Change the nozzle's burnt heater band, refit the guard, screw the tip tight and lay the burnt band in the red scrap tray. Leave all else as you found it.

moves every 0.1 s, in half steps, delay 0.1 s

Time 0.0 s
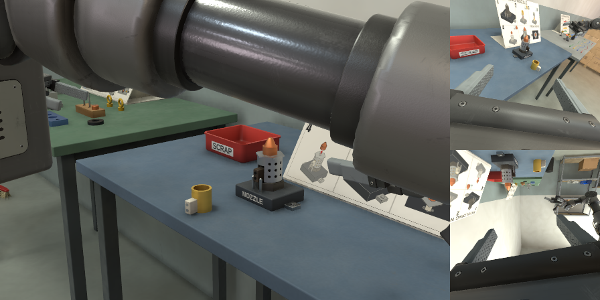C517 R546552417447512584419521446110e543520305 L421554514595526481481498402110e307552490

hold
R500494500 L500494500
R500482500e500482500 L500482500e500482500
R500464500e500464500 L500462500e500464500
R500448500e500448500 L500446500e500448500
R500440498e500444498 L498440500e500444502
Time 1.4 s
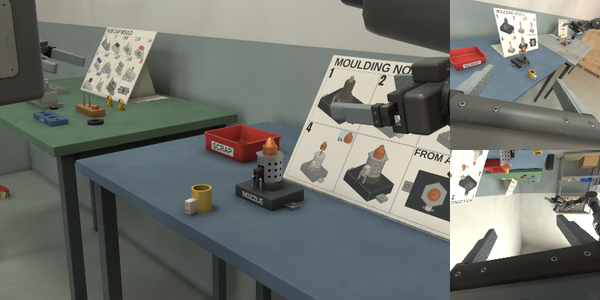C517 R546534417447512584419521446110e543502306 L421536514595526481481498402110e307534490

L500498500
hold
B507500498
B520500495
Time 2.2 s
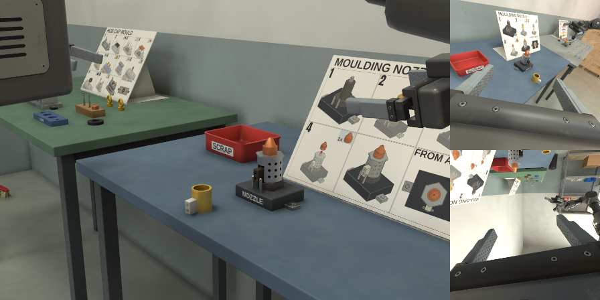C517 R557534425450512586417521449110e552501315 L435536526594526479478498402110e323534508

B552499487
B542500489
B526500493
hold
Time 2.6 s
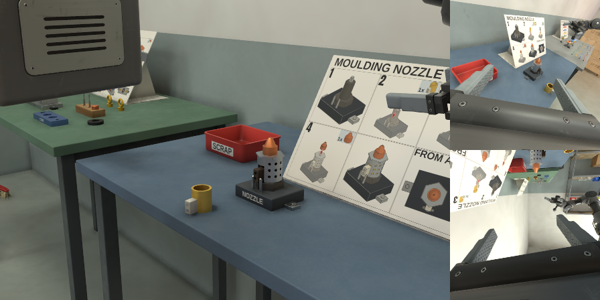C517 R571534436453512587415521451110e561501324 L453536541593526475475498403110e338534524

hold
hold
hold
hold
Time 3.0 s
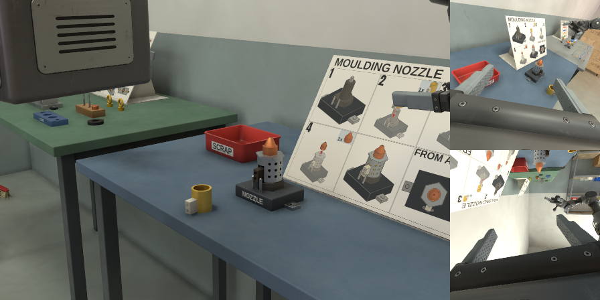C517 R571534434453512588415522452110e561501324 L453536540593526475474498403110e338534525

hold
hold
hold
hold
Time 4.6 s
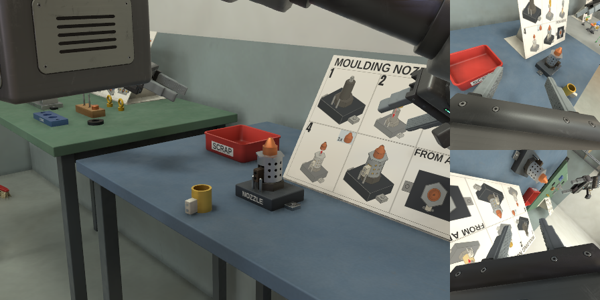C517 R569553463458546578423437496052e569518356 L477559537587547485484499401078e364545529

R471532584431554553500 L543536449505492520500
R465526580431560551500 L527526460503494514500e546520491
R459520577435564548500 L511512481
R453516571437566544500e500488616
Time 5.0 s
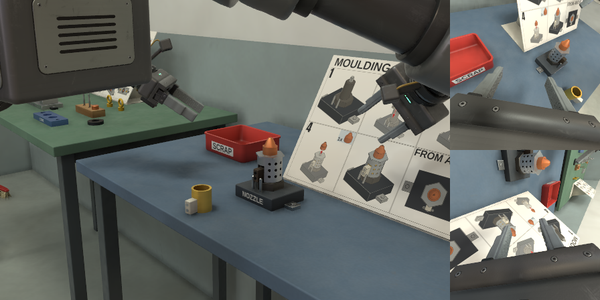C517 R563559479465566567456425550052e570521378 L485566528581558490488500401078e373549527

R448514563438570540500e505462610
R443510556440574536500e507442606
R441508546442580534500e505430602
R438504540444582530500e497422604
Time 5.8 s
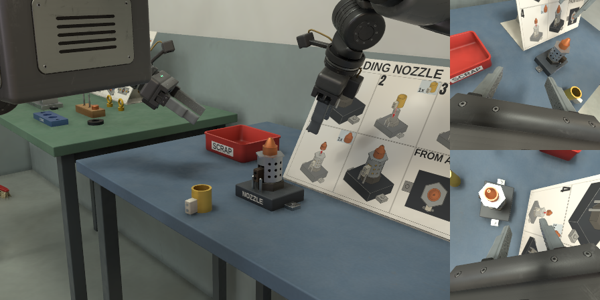C517 R540563497484593532565486575052e568496417 L485566528581558490489500401078e373549527

R438502498456592509500e454414595 L500500500
R437502494458594505500e442416596 Le500502500
R439500492462592498500e434418592 Le500500500
R443500490466588494500e429422585
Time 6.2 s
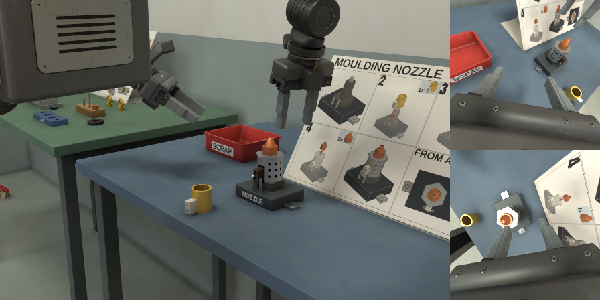C517 R530564496492599515595503532052e558481435 L485566528581558490489500401078e373549527

R455500491476570494500e436444566
R469500492484550493500e455462543
R486498495492526497500e475480522
hold
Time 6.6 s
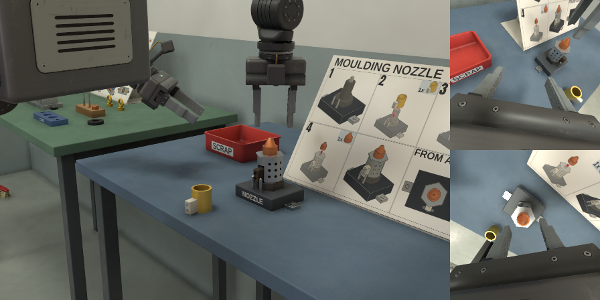C517 R522564495500600501600500491052e548472445 L485566528581558490489500401078e373549527

hold
hold
hold
R498516500500500500494
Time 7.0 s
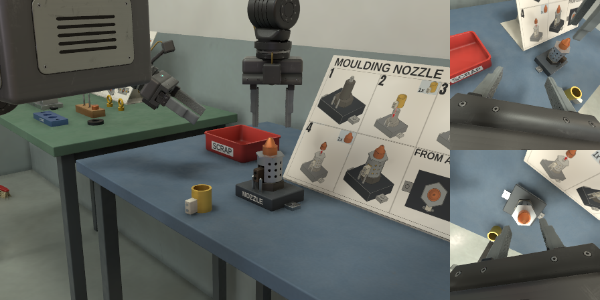C517 R522563495500600500599500489052e548472445 L485566528581558490489500401078e373549527

R498534500
R498554500
R500560500
R498554500
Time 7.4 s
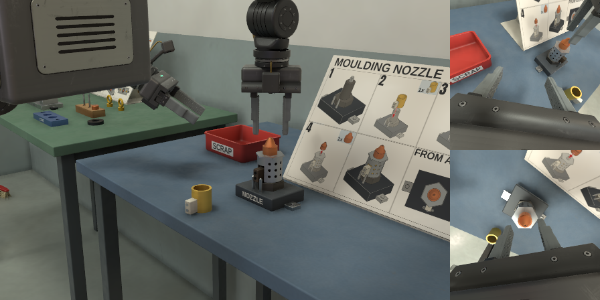C517 R521570495500600500599500488046e548478446 L485566528581558490489500401078e373549527

R498540500
R500520500500500500500
R500508498
hold
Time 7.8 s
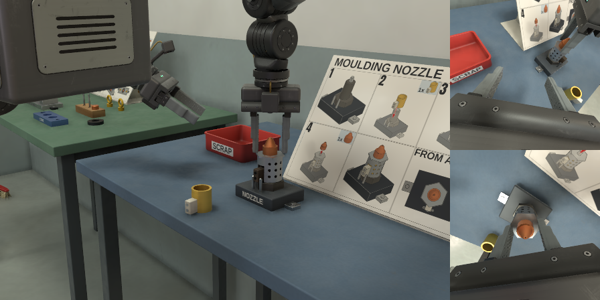C517 R521577495500600500599500489046e547482447 L485566528581558490489500401078e373549527

R500498500500500500460
R500498500500500500460
R500500500500500500460
R500500500500500500460
R500500500500500500471
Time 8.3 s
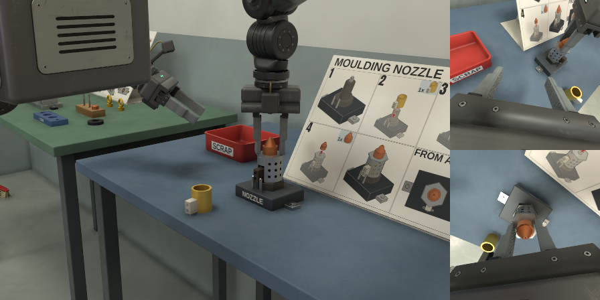C517 R521577495500600500599500489029e547482447 L485566528581558490489500401078e373549527

hold
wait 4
R500500500500456500500e496484504
R500500500500410500500
R500500500500382500500
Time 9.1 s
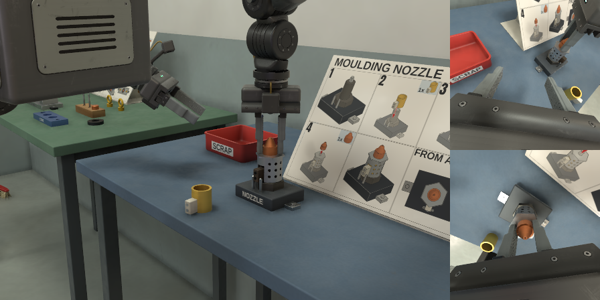C517 R521577495500600500599500515028e546480447 L485566528581558490489500401078e373549527

R500500500500380500500
R500500500500380500500e487466509
R500500500500376500500
R502500500500378500500
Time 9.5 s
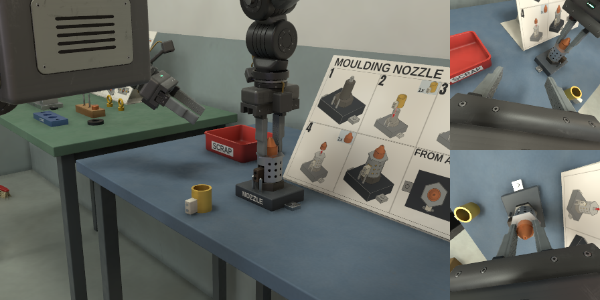C517 R521577495500600500567500574028e544474449 L485566527581558490489500401078e373549527

R502500500500378500500
R502500502500378500500
R502500502500378500500e492484505
R502500502500378500500e494496504
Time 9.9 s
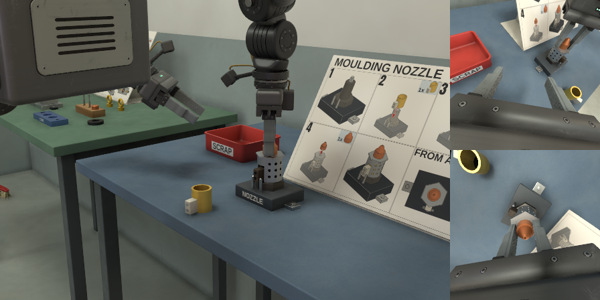C517 R521577495500600500493500600028e542470450 L485566527581558490489500401078e373549527

R502500502500378500500e500498500
R502500504500378500500e500502500
R502500504500378500500e500502500
R502500504500378500500e500500500
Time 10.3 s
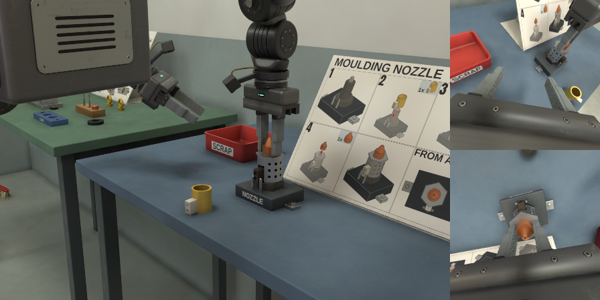C517 R521577494500600500418500557028e542470450 L485566527581558490488500401078e373549527

R502500504500378500500e498502502
R500500504500378500500e500500500
R500500504500378500500e500500500
R500500504500376500500e500502500
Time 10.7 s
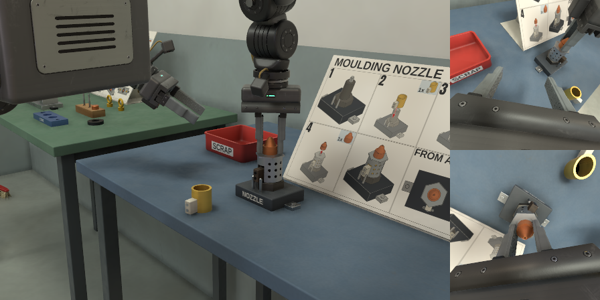C517 R521577494500600500400500491028e542470450 L485566527581558490489500401078e373549527

R500500504500376500500e498502502
R498500504500378500500e498502502
R498500504500378500500
R498500504500376500500e500500500
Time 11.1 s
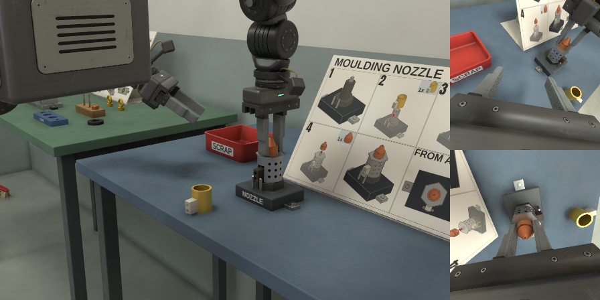C517 R521577494500600500437500422028e542469450 L485566527581558490488500401078e373549527

R498500504500378500500
R498500504500378500500e500502500
R498500502500384500510
R498500502500422500500
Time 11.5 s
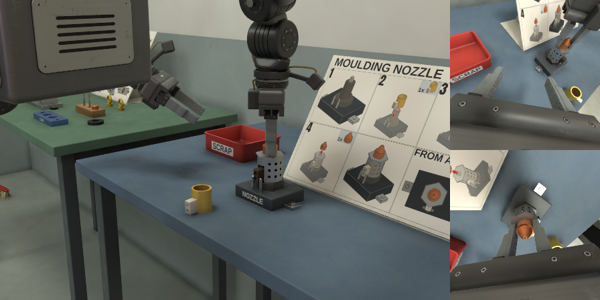C517 R522577495500600500512500401028e541469450 L485566527581558490489500401078e373549527

R498500502500464500500
hold
hold
hold
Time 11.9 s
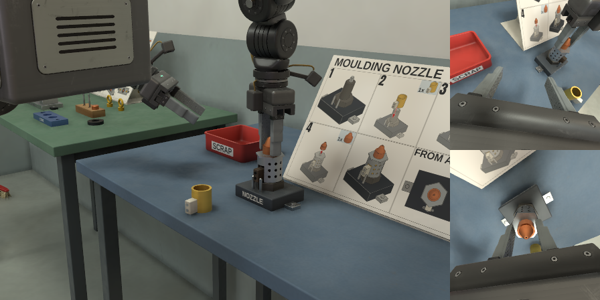C517 R521577495500600500536500407038e541468451 L485566528581558490489500401078e373549527

hold
hold
R498500500500546500500
R498500500500592500500
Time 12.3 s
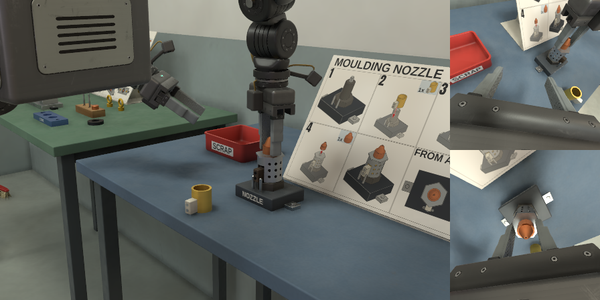C517 R521577495500600500535500406038e541468451 L485566528581558490489500401078e373549527

R500500498500624500500
R502500500500628500500
R502500500500628500500
R500500500500628500500
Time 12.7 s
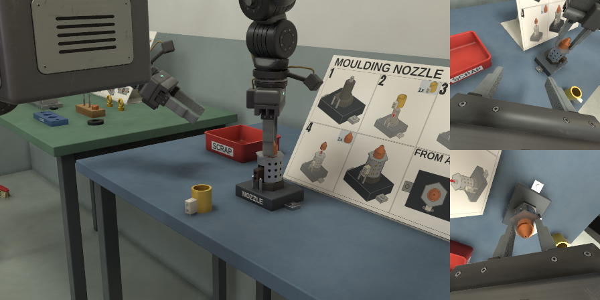C517 R521577495500600500460500409038e544474449 L485566528581558490489500401078e373549527

R500500498500628500500
R500500500500630500500
R500500500500630500500
R500500500500628500500
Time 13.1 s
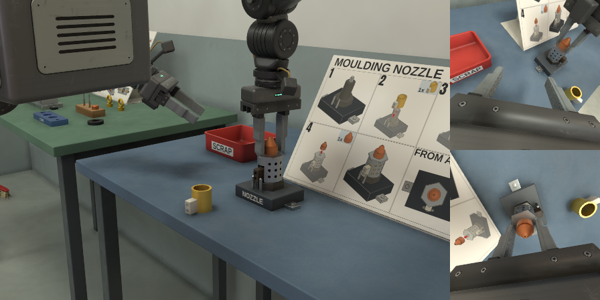C517 R521577495500600500402500479038e547481447 L485566528581558490489500401078e373549527

R500500500500628498500e502512498 Le498500500
R500500500500628498500e498502500
R498500500500626500500e498494502
R498500500500626500500e500502502
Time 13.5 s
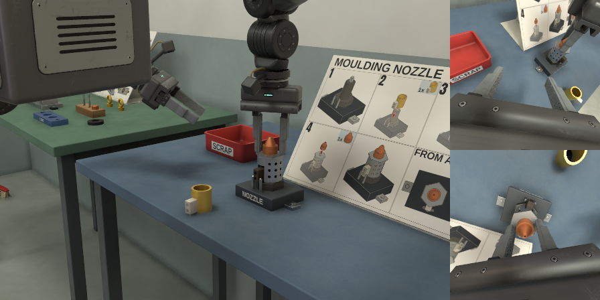C517 R521577495500600500413500550038e547483446 L485566528581558490488500401078e373549527

R500500500500628500500e498496502
R500500498500628500500e500502500 Le500500500
R502498500500630500500e500496500 Le500496500
R500502498500628500500e502504502
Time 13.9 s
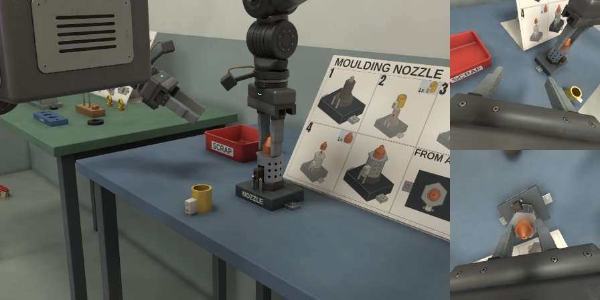C517 R521577495500600500489500599038e547483446 L485566528581558490488500401078e373548527

R500500500500628500500e500500502
R500498500500626500500e500500502
R500498500500628500500e500500502
R500500498500628500500e500498502
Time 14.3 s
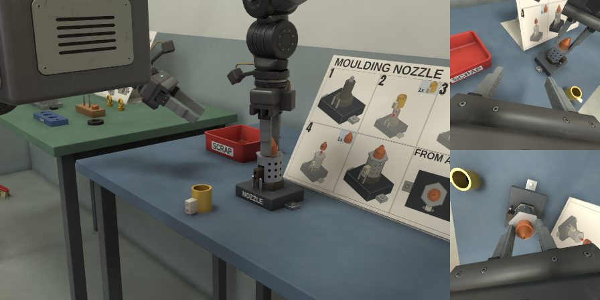C517 R521577495500600500566500575038e547482446 L485566528581558490489500401078e373548527

R498502498500628500500e500502502
R500498500500628500500e500498502
R500500500500628500500e500504502
R500498500500620500500
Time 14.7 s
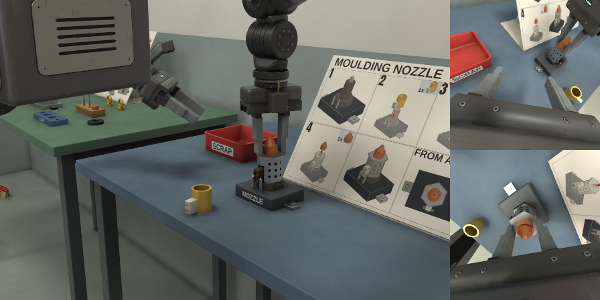C517 R521577495500600500600500501038e547483446 L485566528581558490489500401078e373549527

R500502500500580502500
R500502500500538502500
R502500500
R500498500500500500462
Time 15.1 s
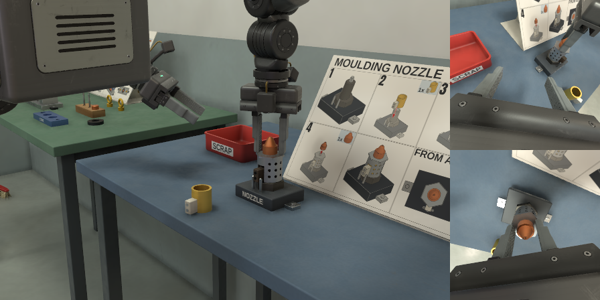C517 R521577495500600500594500465038e548485446 L485566528581558490489500401078e373549527

hold
hold
hold
hold
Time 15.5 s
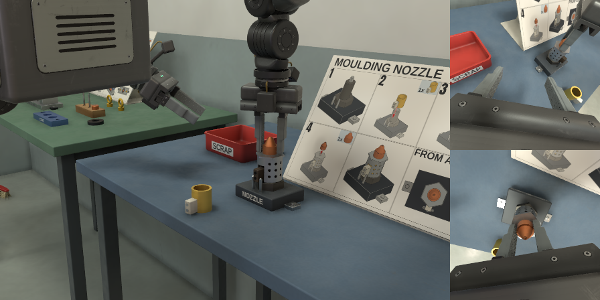C517 R521577495500600500594500466029e548485446 L485566528581558490489500401078e373549527

hold
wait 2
R498500500500454500500e496486506
R498500500500408500500
R498500500500376500500e495466510
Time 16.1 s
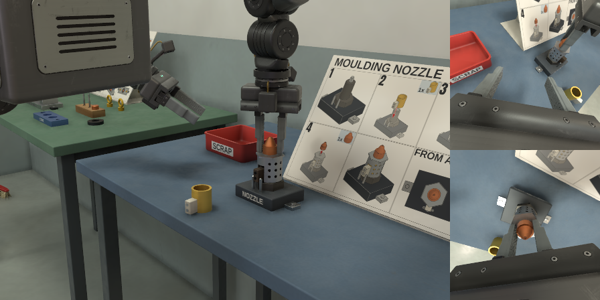C517 R521577495500600500600500502029e547483446 L485566528581558490489500401078e373549527

R500500500500374500500
R500500500500372500500
R500500500500372500500e489466509
R502500500500372500500
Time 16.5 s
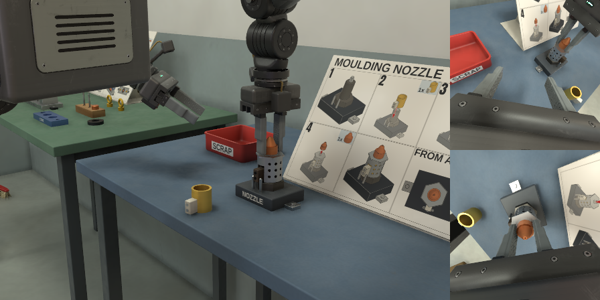C517 R521577495500600500566500575029e545477448 L485566528581558490489500401078e372549527

R502500500500372500500
R502500500500372500500
R502500502500372500500e483466509
R502500502500372500500e486476507
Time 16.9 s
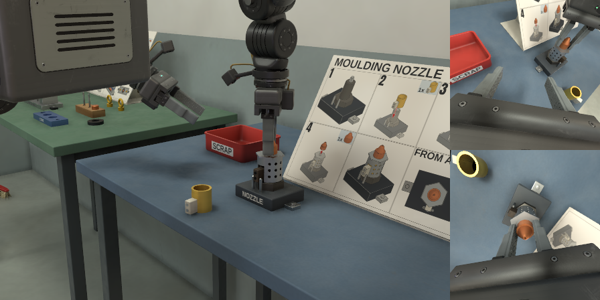C517 R521577495500600500499500600029e543471450 L485566527581558490489500401078e373549527

R502500502500372500500e494488502
R502500504500372500500e500498500
R502500504500374500500e500500500
R502500504502372500500e500500500
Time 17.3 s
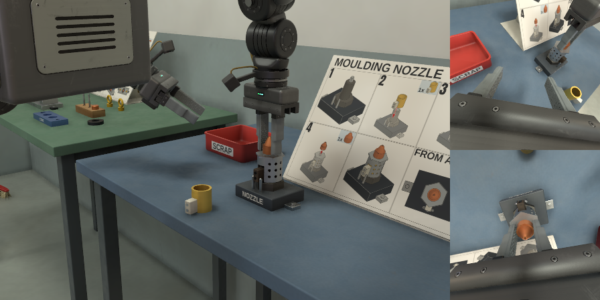C517 R521576494500600499425500566029e542469450 L485566527581558490489500401078e373549527

R502500504502372500500e500502500
R502500504502372500500e504504498
R500500506502372500500e500500500
R500500506500372500500e500500500
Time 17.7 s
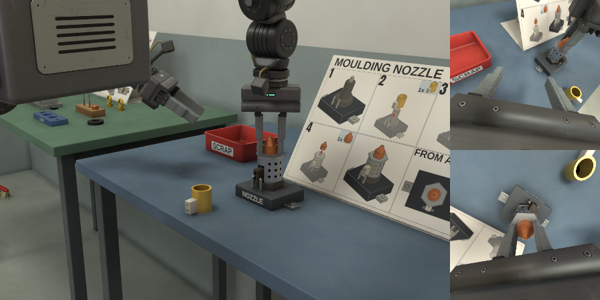C517 R521576494500600500401500489029e542469450 L485566527581558490488500401078e373549527

R500500506500372500500e500500500
R498500506500372502500e504504498
R498500504500372502500e500500500
R498500504500370502500e500500500
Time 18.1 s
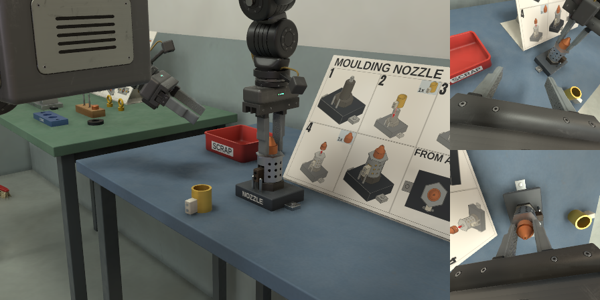C517 R522576494500600500441500419029e542469450 L485566527581558490488500401078e373549527

R498500504500370502500e500500500
R496500504500372502500
R496500502500380502510
R496500502500418500509
